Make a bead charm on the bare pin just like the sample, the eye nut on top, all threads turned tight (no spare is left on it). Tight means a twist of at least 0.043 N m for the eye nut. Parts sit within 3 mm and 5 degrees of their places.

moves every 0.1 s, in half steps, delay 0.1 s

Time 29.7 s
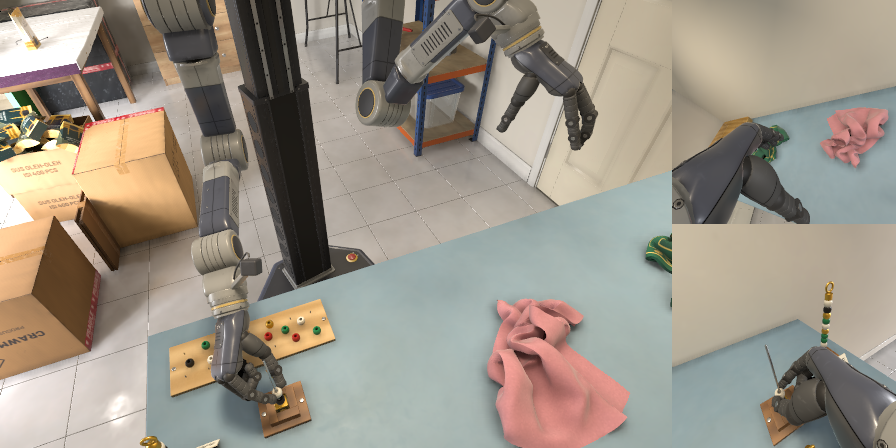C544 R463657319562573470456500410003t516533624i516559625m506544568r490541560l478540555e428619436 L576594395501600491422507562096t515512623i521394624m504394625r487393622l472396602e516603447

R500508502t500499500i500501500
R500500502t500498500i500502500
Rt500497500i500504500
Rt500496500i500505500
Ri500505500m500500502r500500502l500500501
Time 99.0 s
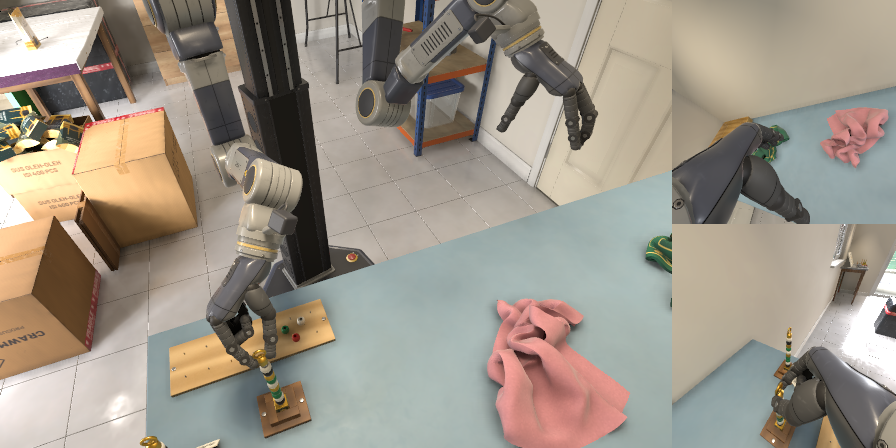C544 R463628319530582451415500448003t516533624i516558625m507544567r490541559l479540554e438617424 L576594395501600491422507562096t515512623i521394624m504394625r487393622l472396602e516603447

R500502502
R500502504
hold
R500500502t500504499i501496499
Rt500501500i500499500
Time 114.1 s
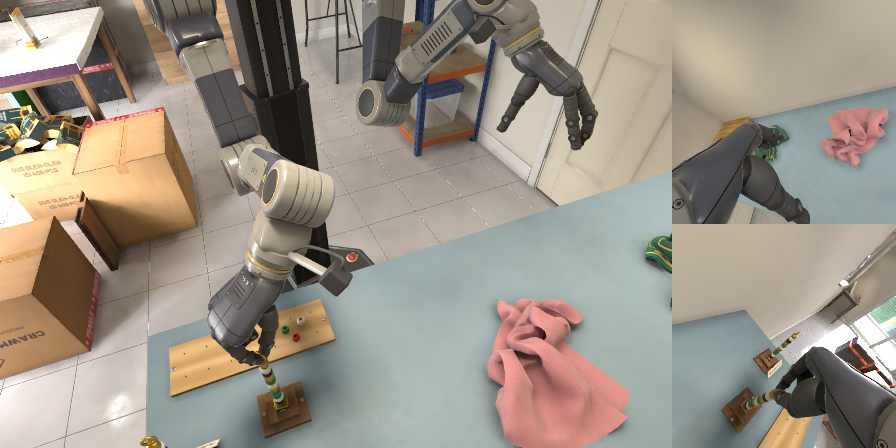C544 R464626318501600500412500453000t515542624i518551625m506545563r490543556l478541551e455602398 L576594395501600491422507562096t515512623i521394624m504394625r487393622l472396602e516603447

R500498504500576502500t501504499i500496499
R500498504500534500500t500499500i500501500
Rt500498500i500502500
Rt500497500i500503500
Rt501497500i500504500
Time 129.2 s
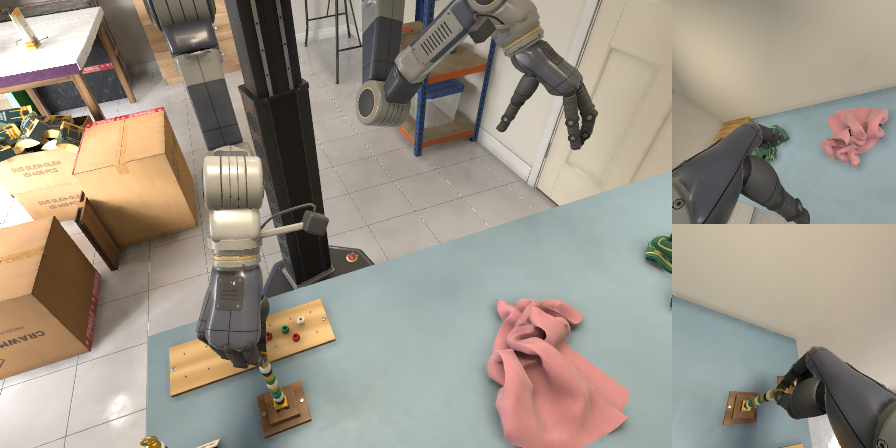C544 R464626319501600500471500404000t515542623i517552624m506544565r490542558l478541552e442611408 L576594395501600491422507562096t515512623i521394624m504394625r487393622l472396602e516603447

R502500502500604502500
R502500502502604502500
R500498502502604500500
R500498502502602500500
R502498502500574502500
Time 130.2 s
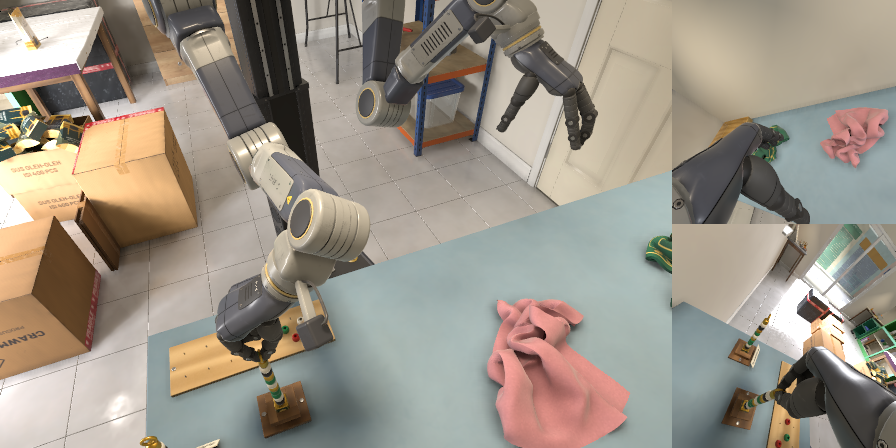C544 R464626319500600500401500486000t515542623i517552624m506545564r490543556l478542551e460595392 L576594395501600491422507562096t515512623i521394624m504394625r487393622l472396602e516603447

Rt501504499i500497499
Rt500499500i500501500m500500501l500500501
Rt500498500i500502500m500500501l500500501
Rt500497500i500503500
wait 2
Rt500497500i499502500m500500502r500499502l501499502
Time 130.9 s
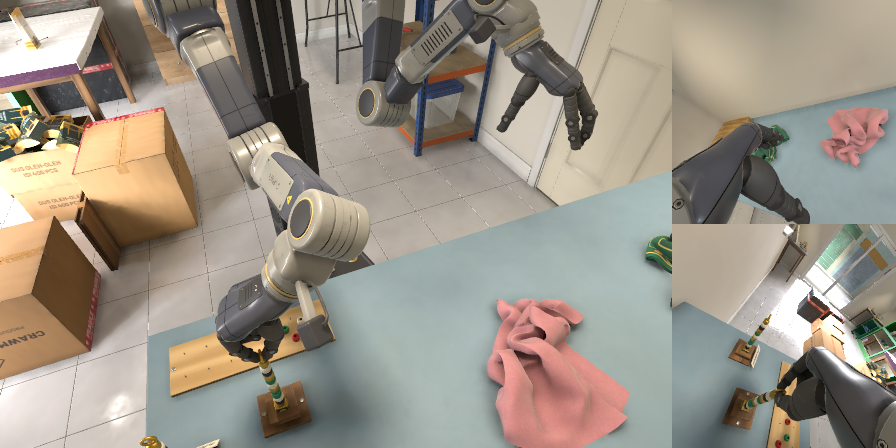C544 R464626319500600500401500486000t514539624i517555624m506545564r490543556l478542552e460595392 L576594395501600491422507562096t515512623i521394624m504394625r487393622l472396602e516603447

R498498502500498500500i499503500m500498504r500498504l501498503
R498498502500468500500t501488501i499512501m500499503r500499503l500499502
R498500502500428498500i499511501m500498505r500497504l501498503
R498500504500404500500i499509501r500498504l501498503
R500498504500398500500m500499504
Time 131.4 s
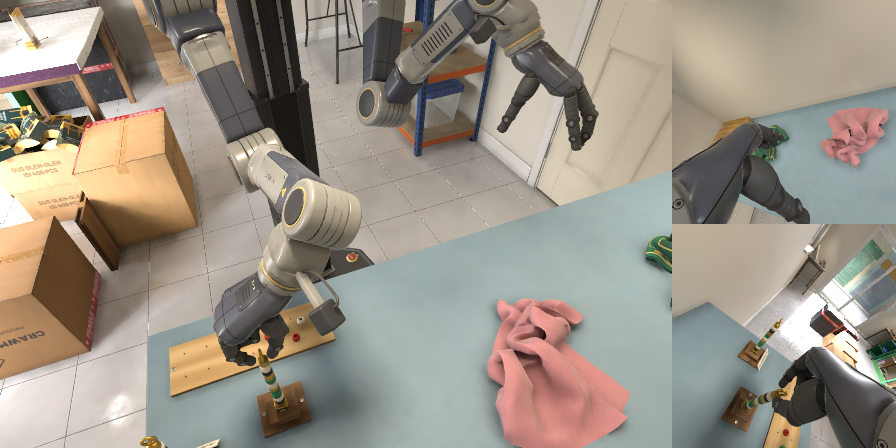C544 R464627318500600500413501452011t515528625i516565625m507543569r490540561l478539555e453604400 L576594395501600491422507562096t515512623i521394624m504394625r487393622l472396602e516603447

R500498504500398500500r500500502
R500500502500398500500m500500502r500500502l500500501
R500500502500396500500m500501502l500500501
R498498502500396500500r500501501
R498498502500398500500r500501501l500501501
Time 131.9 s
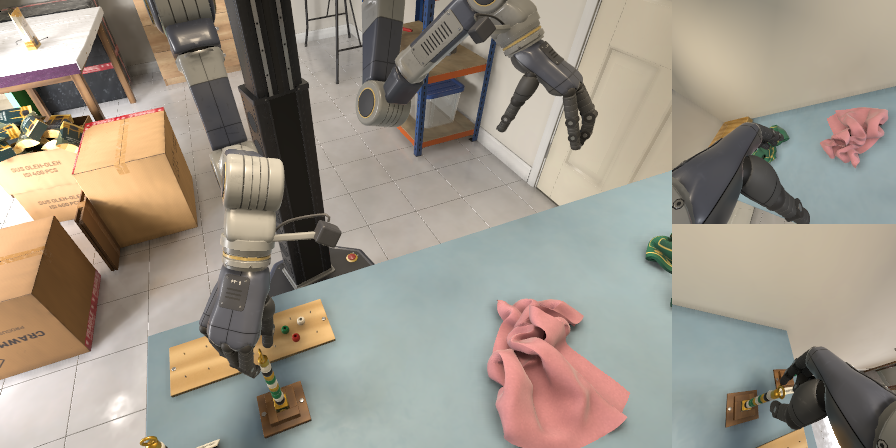C544 R464627319500600501492501400014t515526625i515568625m507543573r490539565l479538558e440612409 L576594395501600491422507562096t515512623i521394624m504394625r487393622l472396602e516603447

R498500502500398498500t500503500i500498500r500501501l500501502
R498500502500398498500t500506500i500495500e468486464
R498500502500398498500t500506500i500495500
R498500500502396498500t500505500i500494500
R500498502502396500500t500502499i500498499
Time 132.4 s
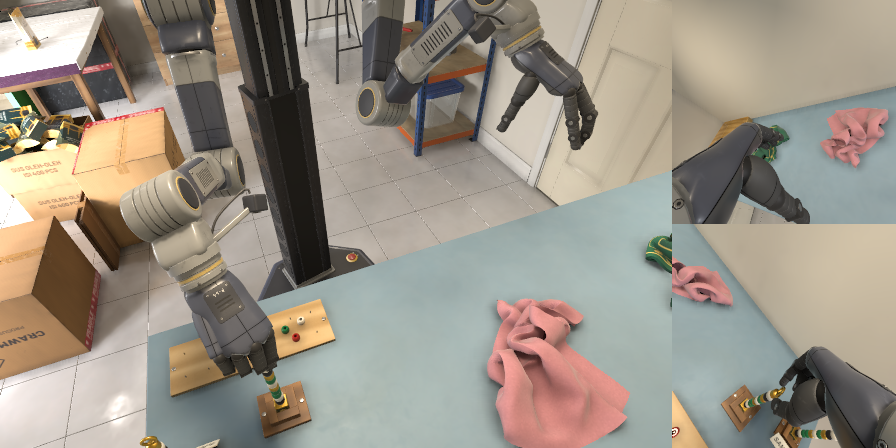C544 R464627319499600500571500430008t515531625i515564626m507543574r490540566l478539560e433610403 L576594395501600491422507562096t515512623i521394624m504394625r487393622l472396602e516603447

R500498502500396500500t500506498i501494498m500500499r500500499l501500499
R500498502502398498500t500504500i501495500m500500501r500500501l501500500
R498496504502428498500t500502500i500498500m499500500r500500499l500500499
Rt500504499i500495499m500500498r500500498l500500498
R500498504500494500500t500499500i500501500m499500500r500500501l500500501
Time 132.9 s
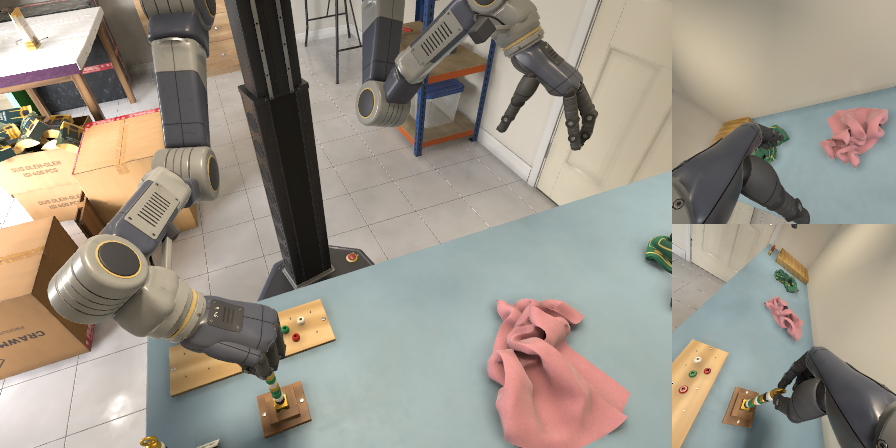C544 R464627318500600500599500512000t515536624i516557625m506543574r490540566l479539560e430596384 L576594395501600491422507562096t515512623i521394624m504394625r487393622l472396602e516603447

Rt500503500i500498500r500500501l501500500
Rt500501501i500500501m500500502l500500501
Rt500503501i500498501
Rt499503501i500497501
Rt500504500i501496500
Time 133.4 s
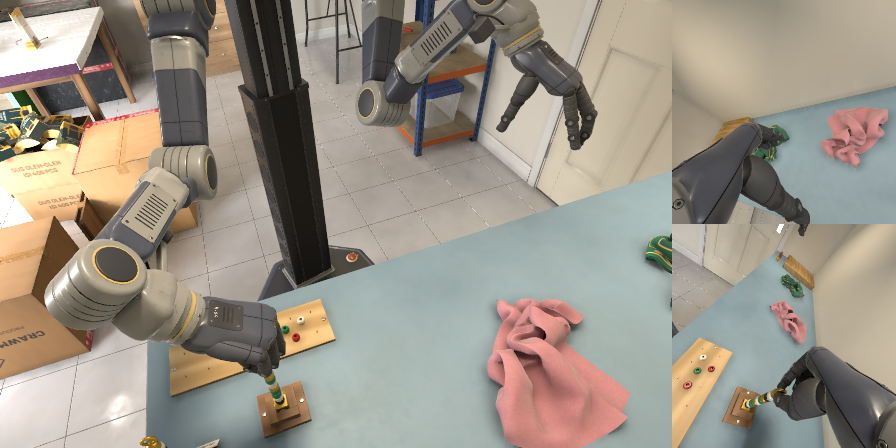C544 R464627318500600501599500515000t515539625i516556626m506543574r490540566l479539560e430595383 L576594395501600491422507562096t515512623i521394624m504394625r487393622l472396602e516603447

Rt500503498i500497498m500500499
Rt501507497i501493497m500500497r500500498l500500498
Rt502511495i502490495r500500497l501500497
R500498504500502500500m500500497
R500498504500532500500m500500497r500500497l501501497
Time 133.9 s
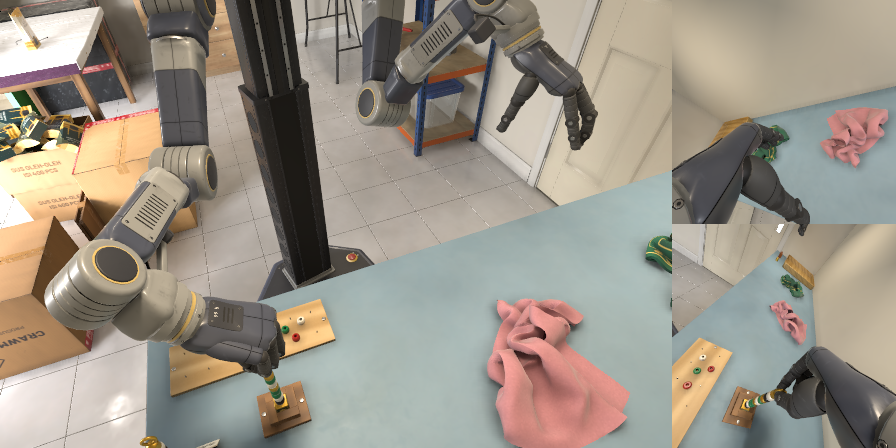C544 R464626318500600500599500515000t515542623i517552624m506544572r490540564l479539557e430595383 L576594395501600491422507562096t515512623i521394624m504394625r487393622l472396602e516603447

R500500502498574502500t502509497i501493498m500500497r500500497
R500500504498596502500m500500497l501500498
R500500504500602500500m500500497r500500497l500500498
R502500502500604500500
R502500502500604500500i501493497m500500497r500501497l500500498
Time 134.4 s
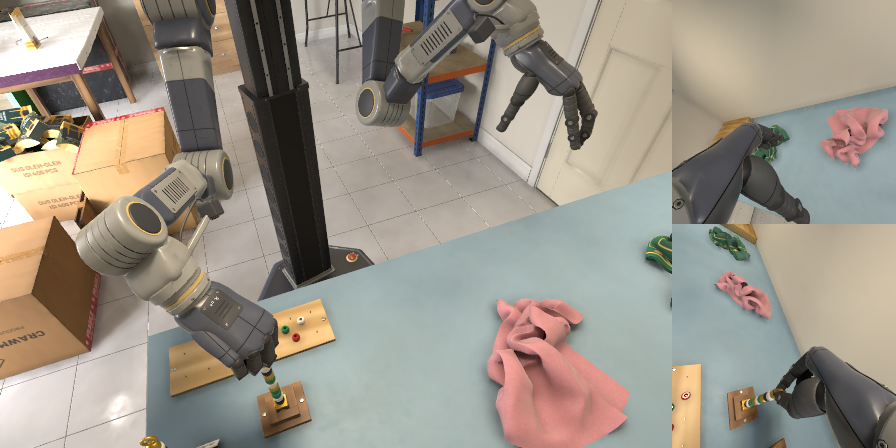C544 R464626319500600501582500443000t515542623i517552625m506544567r490540560l479540554e433609401 L576594395501600491422507562096t515512623i521394624m504394625r487393622l472396602e516603447

R502500502498604500500
R500500502498602502500m500500497l500501498
R500500504500602502500t503510497m500501498r499501498
R502500502500604500500
R502500502500604502500
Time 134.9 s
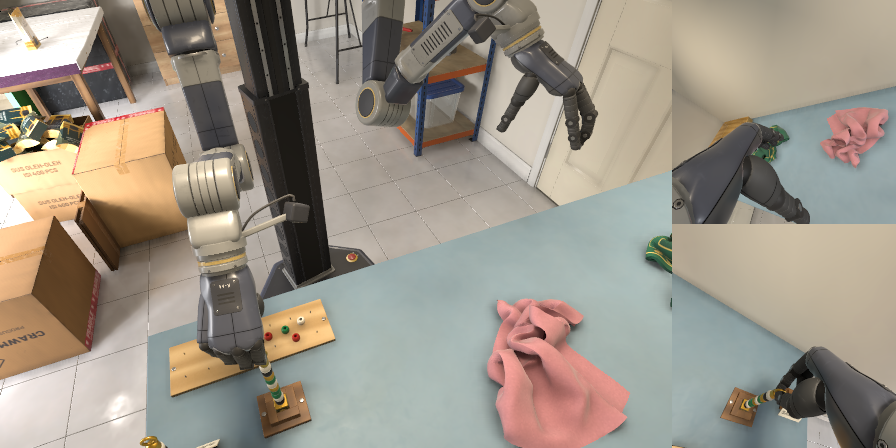C544 R464627319501600501498501400000t515542624i517551624m506544564r490541557l478541551e440612409 L576594395501600491422507562096t515512623i521394624m504394625r487393622l472396602e516603447

R500500502500604502500m500501499r500502499l500501499
R500500500500604502500
R500500502500604502500
R502500502502602502500
R500500502502602500500t503508497i500494498
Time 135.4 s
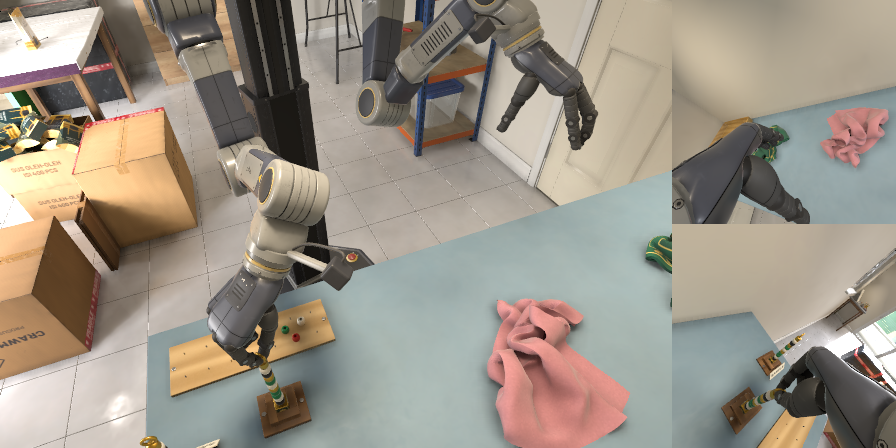C544 R464627318501600499421500438000t515542624i517552624m506546563r490543556l478542550e451605401 L576594395501600491422507562096t515512623i521394624m504394625r487393622l472396602e516603447

R500498504500572500500t501504499i500497499
R500498504500530502500t500499500i500501500
Rt500498500i500502500
Rt500497500i500503500
Rt501497500i500504500
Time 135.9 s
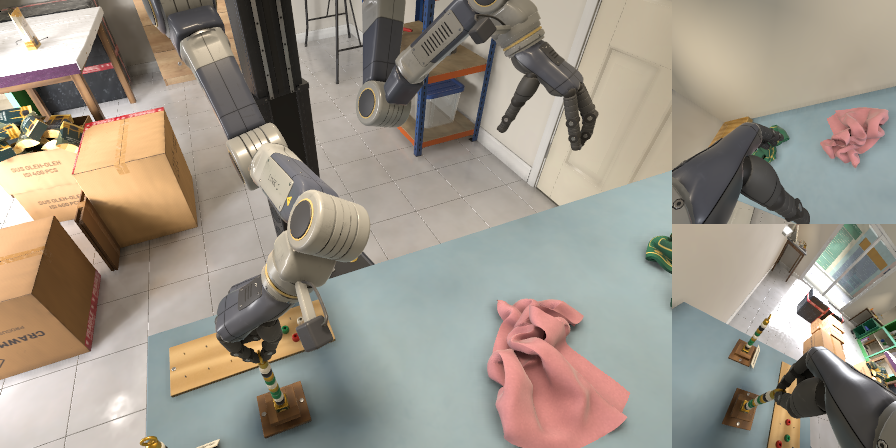C544 R464627319499600500401499486000t514540624i517553625m506546563r490543556l478542550e459595392 L576594395501600491422507562096t515512623i521394624m504394625r487393622l472396602e516603447

Ri500503500
Ri500501500
R500498502500498500500t500499500
R500498502500468498500t500489500i499510500m500499505r500498504l500499503
R500498502500426498500i499511501m500498507
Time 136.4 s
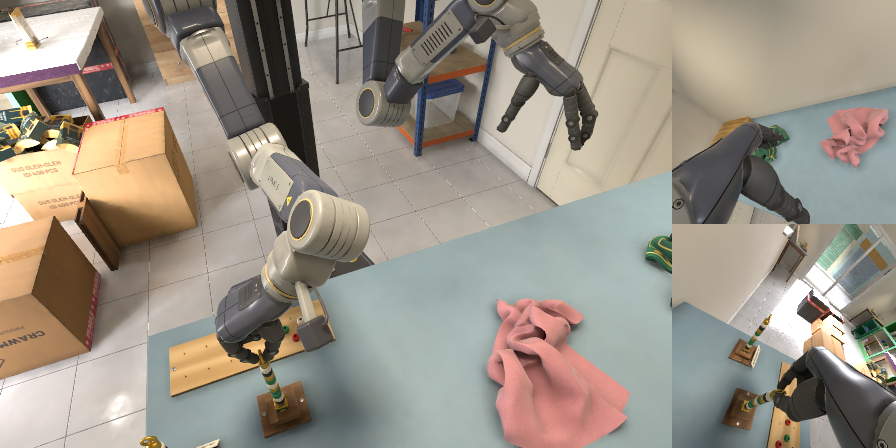C544 R464627318500600500402500482000t515537624i517556625m506545563r490543556l478542550e458597394 L576594395501600491422507562096t515512623i521394624m504394625r487393622l472396602e516603447

R498500504500404500500i498510501m500499504r500498507l501498506
R498498504500398500500t500496500m500498504r500500504l501499503
R498498504500398500500t500498500m500499504r500500503
R500500502500398500500m500499504r500500502l500500502
R500500502500398500500r500500502
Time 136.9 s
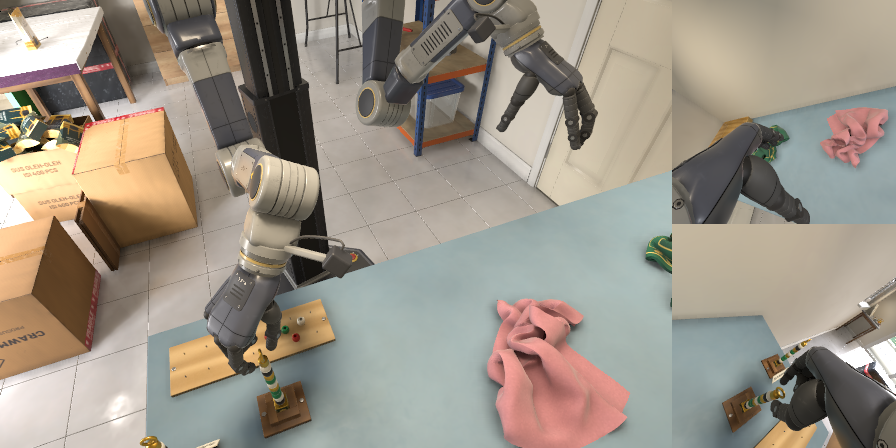C544 R464627319500600501454501411013t515526624i515567626m506542571r490541563l479540556e444610407 L576594395501600491422507562096t515512623i521394624m504394625r487393622l472396602e516603447

R500500502498398500500m500500502r500500502
R498500502500396500500m500501502r500500502l500500502
R498500502500396500500t500501500i500498500r500499502
R498498502500398498500t500504500i500494500
R498500502502398498500
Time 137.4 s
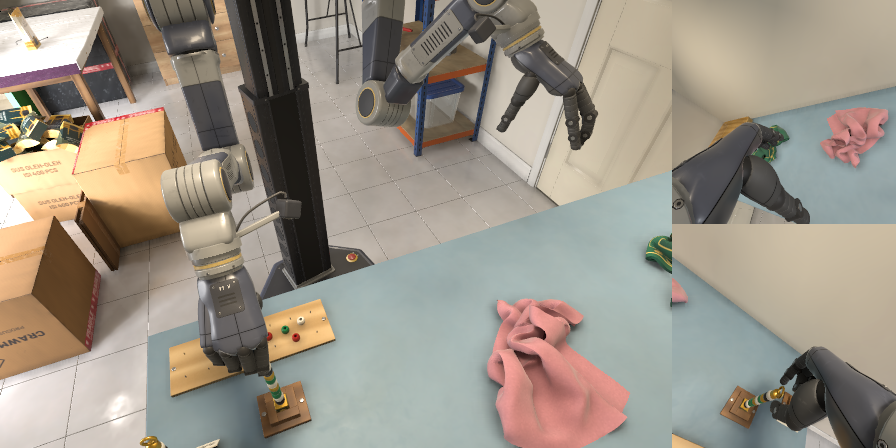C544 R464627319499600500549500413013t515526624i515567626m507543574r490540566l478540559e435611405 L576594395501600491422507562096t515512623i521394624m504394625r487393622l472396602e516603447

R500498500502396498500t500504500i501494500
R500498502500396498500t500503500i501494500
R498498504500396500500t500503500i501495500
R498498504502398500500t500503501i500496500
R500496502502430500500t500503501
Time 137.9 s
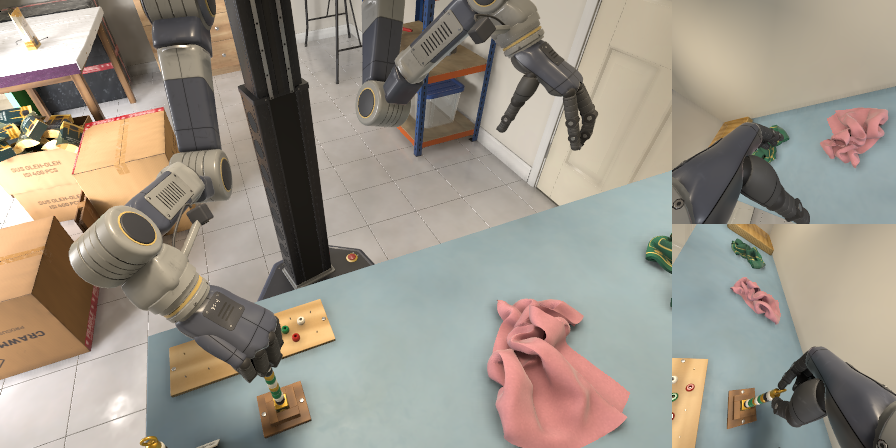C544 R464627318499600499598500482004t515531624i516558626m507543574r490540566l478540559e431602391 L576594395501600491422507562096t515512623i521394624m504394625r487393622l472396602e516603447

R500496502500472498500t500504500
R500498504500494498500t500504499i501497499
Ri501497500
Rt500505500i501495500
Ri500496500
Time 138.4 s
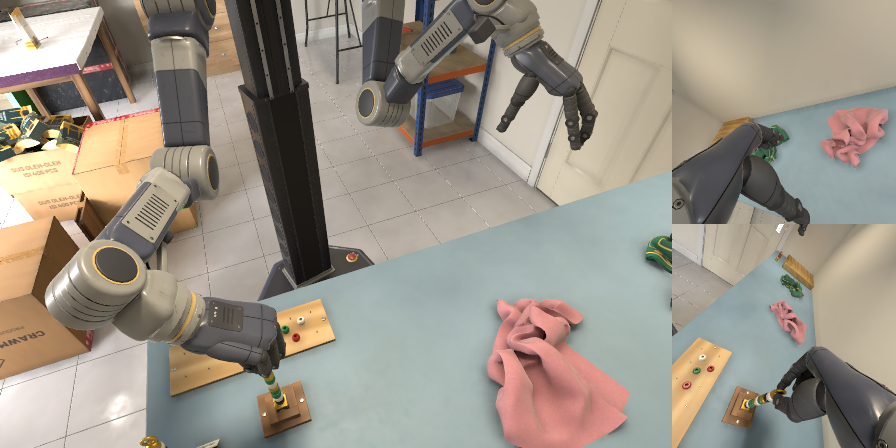C544 R464627319501600500599499514000t515537624i517554626m506543574r490540566l478540559e430595383 L576594395501600491422507562096t515512623i521394624m504394625r487393622l472396602e516603447

Ri500498499
Rt500502499i500495499
Rt500506497i501492497m500500498r500500498l501500499
Rt501508497m500500497r500500497l501500498
R500500504500530502500t501509497i501493497m500500497
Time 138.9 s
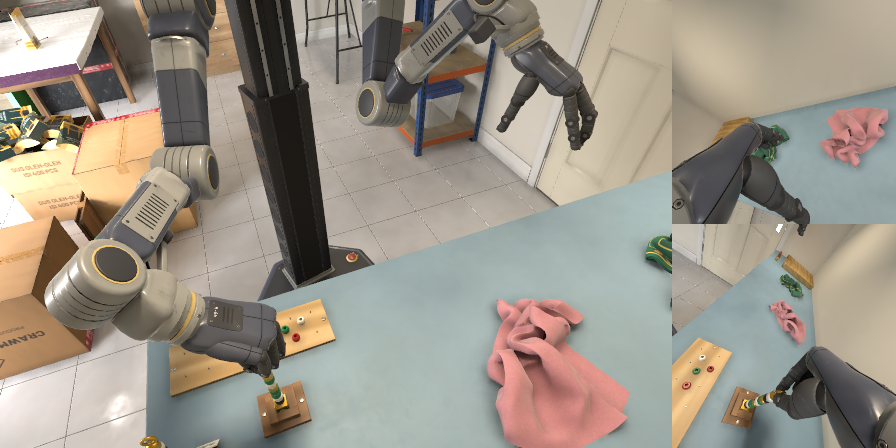C544 R464627318500600500599499514000t514539624i517551625m506543573r490540565l479540559e430595383 L576594395501600491422507562096t515512623i521394624m504394625r487393622l472396602e516603447

R500500504500574502500t502508498m500500497r500500497l500500498
R502500504500598500500m500500497r500500497l500500498
R502500504498604500500i501493498m500500497l500500498
R502500504498604500500
R500500502500604500500r500501499l500501499
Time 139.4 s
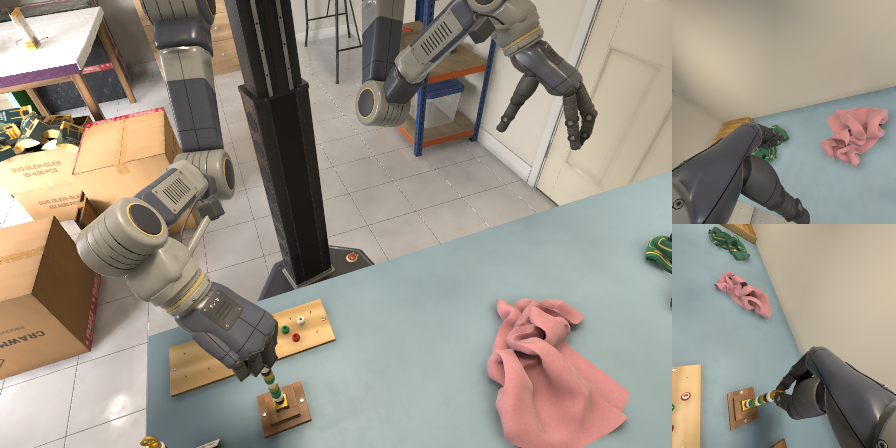C544 R464627319500600500582500443000t514540624i517551625m507544568r490540561l479540555e433609401 L576594395501600491422507562096t515512623i521394624m504394625r487393622l472396602e516603447

R500500502500602500500t502508497i501492497m500501499r500501499l500501499
R502500502498602500500t503510497i502491497m500501498r500501498l500501498
R502500502498604500500t503511496i502490496m500500497r500501498l500501498
R502500502500604502500
R502500502500604502500t502512496m500501497r500501498l500501498
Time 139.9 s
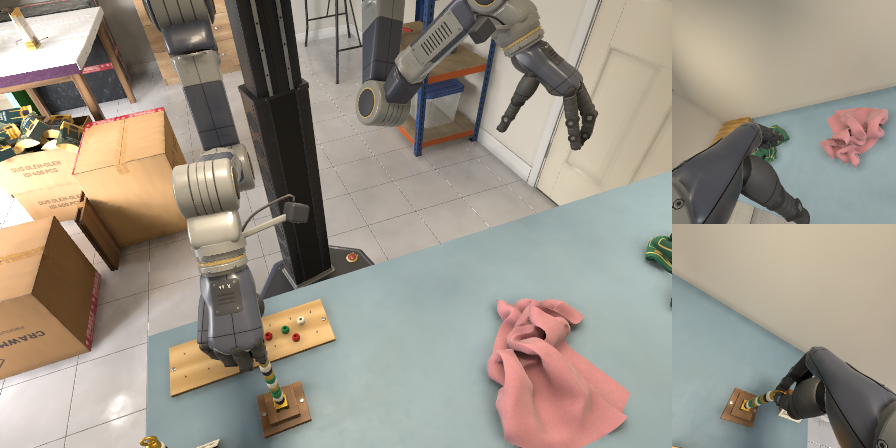C544 R464627319501600500498501400000t515540624i518550625m507544565r490541559l478541553e441612409 L576594395501600491422507562096t515512623i521394624m504394625r487393622l472396602e516603447

R502500502500604502500
R500500502500604502500
R500500502500604502500t503511496i501490496r499501498
R502498502500604500500
R502498504500602500500
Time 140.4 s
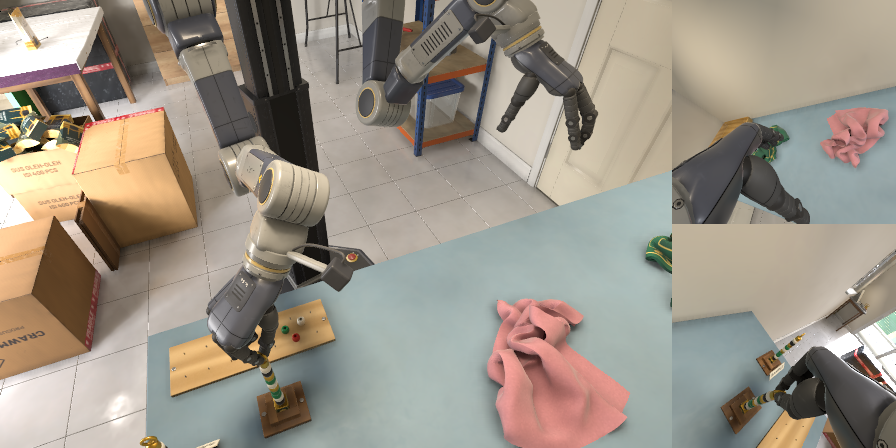C544 R464627318501600500416500446000t514540624i517550625m507545563r490542557l478542551e455601398 L576594395501600491422507562096t515512623i521394624m504394625r487393622l472396602e516603447

R500498504500572502500
R500498504500530502500
hold
hold
R500498502
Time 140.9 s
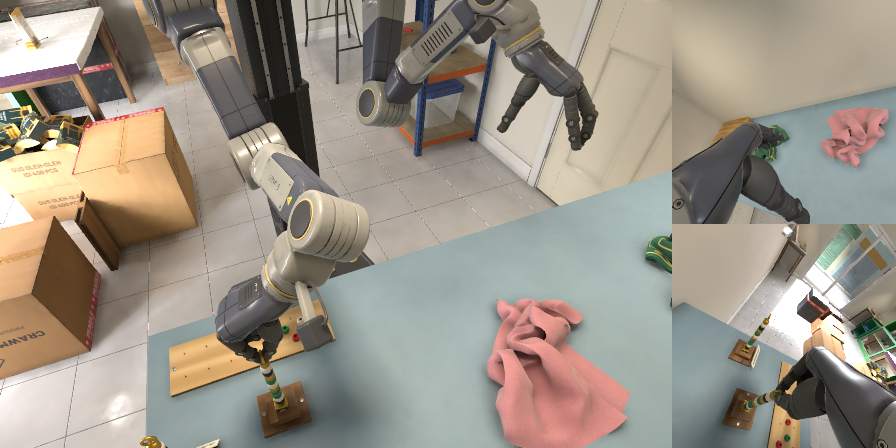C544 R464627319500600500401499486000t514540624i517550625m507545563r490543556l478542551e460595393 L576594395501600491422507562096t515512623i521394624m504394625r487393622l472396602e516603447

hold
Rt502507498i501494498
Rt500501500i500499500
Rt500499500i500501500
Rt500498500i500502500
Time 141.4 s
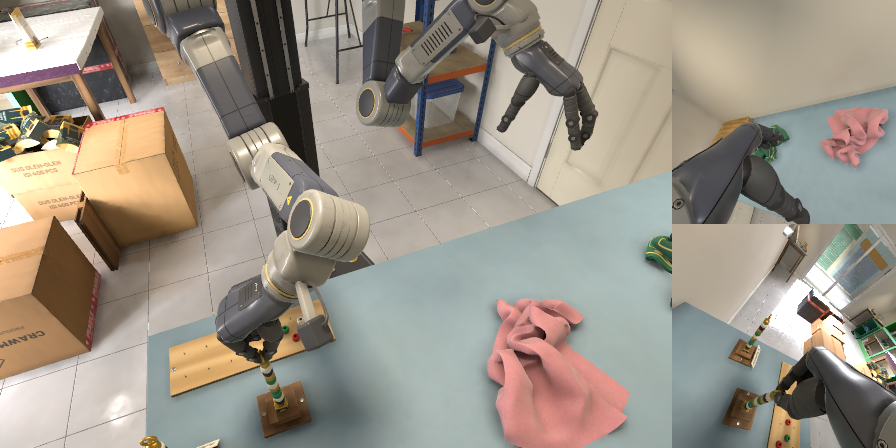C544 R464627319500600500401500486000t514539624i517551626m507545563r490543556l478542551e460595393 L576594395501600491422507562096t515512623i521394624m504394625r487393622l472396602e516603447

Rt501497500i500503500
Rt501496499i498512501m500499502r500499501l500499501
Rt501496500i498514501m500499505r501497503
Ri499509499m500498507r500498506l500499503
Rt501500500i500502499m500498505r500499504l501498506
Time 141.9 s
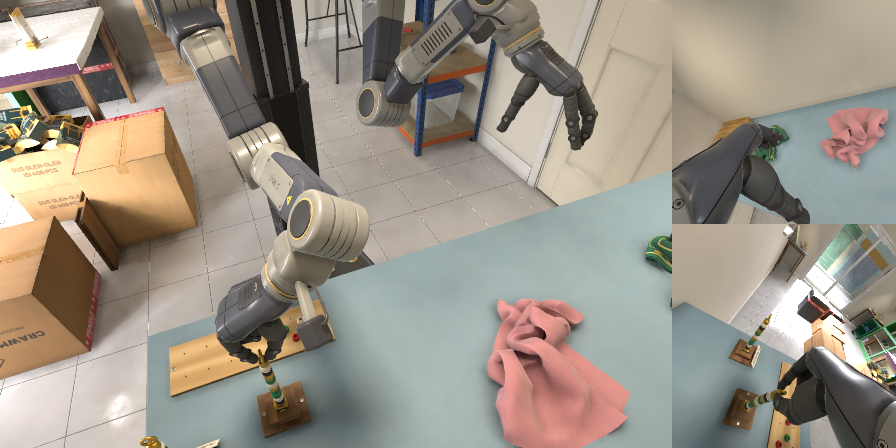C544 R464627319500600500401500486004t515533624i515561626m507544568r490540559l478541553e460595393 L576594395501600491422507562096t515512623i521394624m504394625r487393622l472396602e516603447

Rt500501500m500499504r500500503
R500498502500484500500t500493500i499506500m500499503r500500502l500500503
R500500502500444500500i499507500m500500502r500500502l500500502
R498500502500410500500t500493500m500500502r500500502
R498498504500398500500i500503500m500501502r500500502e439560549
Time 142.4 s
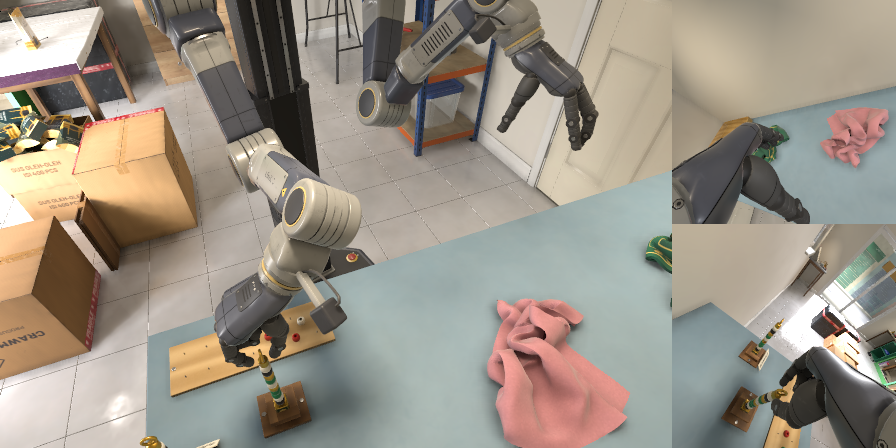C544 R464627318500600500414500450012t515527624i515566625m507543573r490540563l478539558e454603399 L576594395501600491422507562096t515512623i521394624m504394625r487393622l472396602e516603447

R498498504500398500500r500500502l501500501
R500500504500398500500r500500502
R500500502500398500500
R500498502500398500500
R498498502500398500500
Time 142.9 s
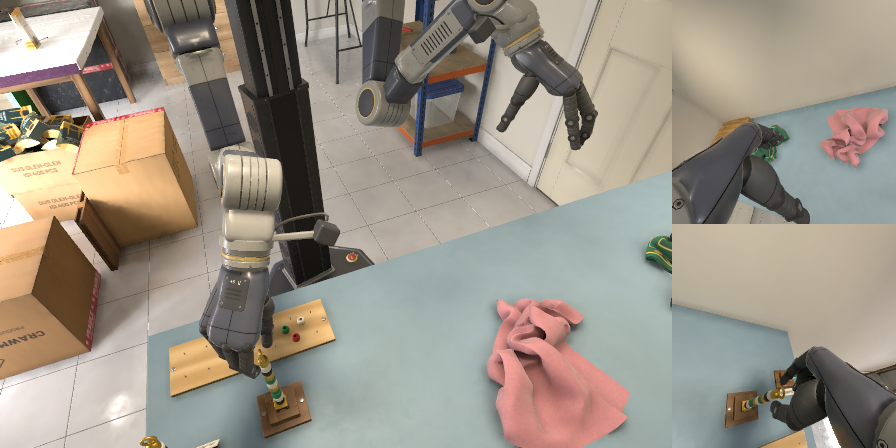C544 R464627319500600500494500400014t515526624i515568625m507543574r490540566l479539559e440612409 L576594395501600491422507562096t515512623i521394624m504394625r487393622l472396602e516603447

R498500502500396500500
R498500502500396498500t500504500i500496500
R498498500500398498500
R498500500502398500500t500504500i500496500
R500500502502396500500t500504500i500496500
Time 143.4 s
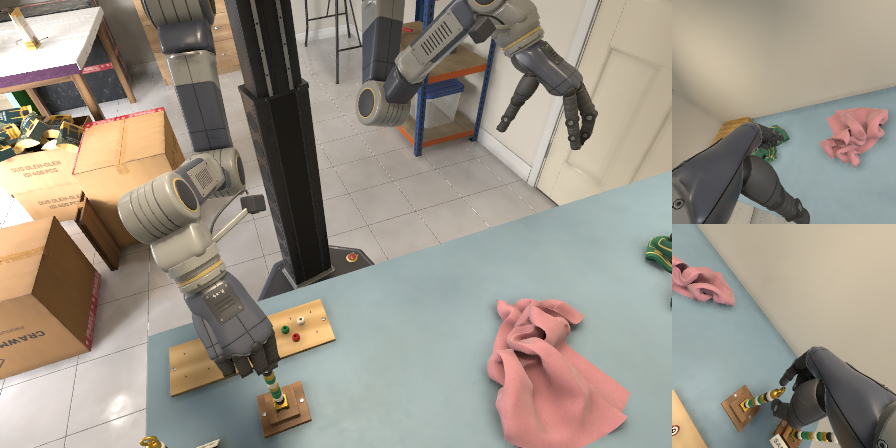C544 R464627319499600500579501439009t515530624i515564625m507543574r490540566l479539559e433609400 L576594395501600491422507562096t515512623i521394624m504394625r487393622l472396602e516603447

R500498502502396498500i500496500
R498496502502396498500t500503500i500496500
R498496504500414498500t500504500i500495500
R500496504500454498500
Rt500504500i500497500
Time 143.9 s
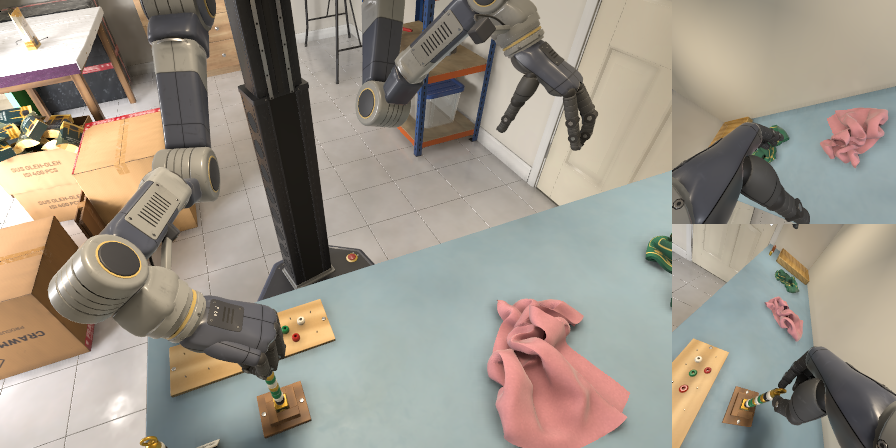C544 R464627318501600500599499514001t515535624i516558626m507543574r490540566l479539559e430595384 L576594395501600491422507562096t515512623i521394624m504394625r487393622l472396602e516603447

Rt500503499i500496499
R500498504t500501500i500498500
Rt500503500i501496500
hold
Rt500503501i501495500
